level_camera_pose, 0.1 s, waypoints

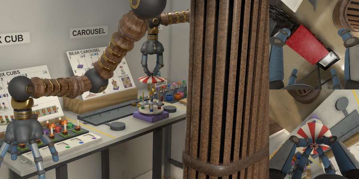R 95 426 1995, -1 100 1, -75 -1 66, 22, tips 0 -20 178, 21 0 178, 0 21 178, -21 0 178. L -372 587 1178, 0 100 0, 76 0 65, 195, tips 0 110 179, 110 0 179, 0 -110 179, -110 0 179. Base. Camera 1487, 0 25 97, 100 0 0
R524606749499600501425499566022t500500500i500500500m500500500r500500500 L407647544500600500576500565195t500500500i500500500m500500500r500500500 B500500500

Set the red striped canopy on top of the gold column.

R524611749499600501425499566007t500513493i482498490m500479488r519501489
